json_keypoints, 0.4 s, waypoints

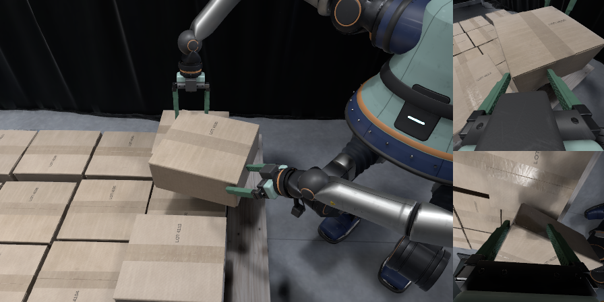R 304 -562 492, 17 13 -98, -79 62 -5, 80. L 371 -273 485, 11 -84 -53, -98 -17 6, 80. Camera 798 138 1159, -49 -53 -69, -73 68 -1
{"right": {"points": [284.5, -577.6, 609.0, 343.7, -593.2, 494.3, 265.1, -531.7, 488.9]}, "left": {"points": [357.6, -171.9, 548.6, 322.0, -281.5, 488.3, 420.3, -264.3, 482.0]}}

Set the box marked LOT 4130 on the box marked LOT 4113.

{"right": {"points": [376.3, -524.3, 609.8, 439.5, -530.7, 496.4, 357.0, -474.4, 491.3]}, "left": {"points": [409.2, -134.4, 552.5, 382.7, -248.3, 495.8, 479.4, -223.6, 489.3]}}
